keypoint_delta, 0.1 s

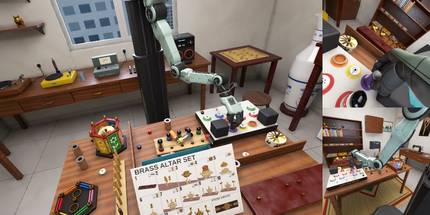R 361 699 806, 3 100 -1, 31 -2 -95, 25, tips 19 34 148, 32 78 149, 9 78 149, -13 51 67. Base. Camera 818, -6 56 82, 99 10 0

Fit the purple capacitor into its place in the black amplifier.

R502509500500499488491500517t506543481i496479492m499479492r500500500 B500500499
